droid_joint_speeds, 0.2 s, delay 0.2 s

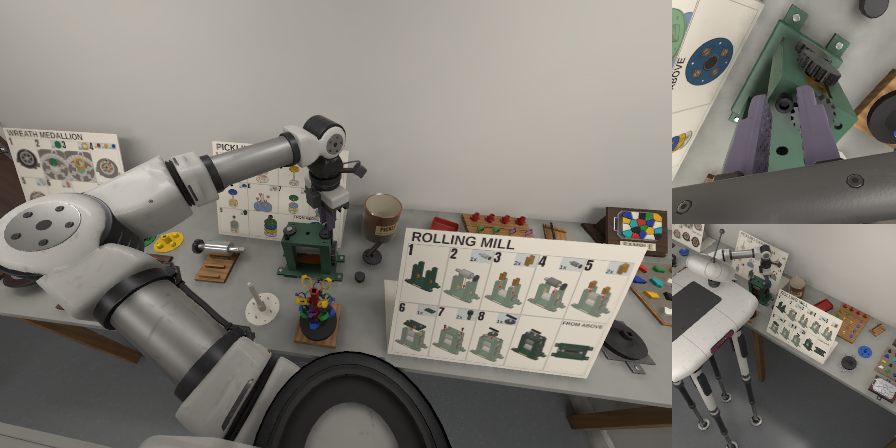R joints -75 108 81 117 70 89 1, 650 95 1048, 0 0 -100, -70 -71 0, 21. Torso joints 665. Base. Head 9 46. Camera 250 12 1458, 69 10 -72, 15 -99 0

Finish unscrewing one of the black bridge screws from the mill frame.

[0.00, 0.00, 0.00, 0.00, 0.00, 0.00, 0.00, 1.00, 0.000, 0.000, 0.000, 0.00, 0.00, 0.00]
